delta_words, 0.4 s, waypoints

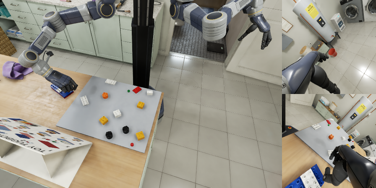R -384 648 575, 2 100 -1, 99 -2 -16, 15, tips 17 26 106, 17 68 108, 7 43 74, -10 40 65, -22 40 58. L 603 441 747, 0 100 0, -76 1 65, 96, tips 15 12 123, 21 -106 124, 4 -106 125, -13 -107 122, -28 -104 102. Base. Camera 702, 2 76 65, 100 -2 0

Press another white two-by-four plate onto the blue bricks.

R right 54 up 1 near 28 ccw 25 open 1t500500500i500500500m500500499r500500500l501499502 L right 0
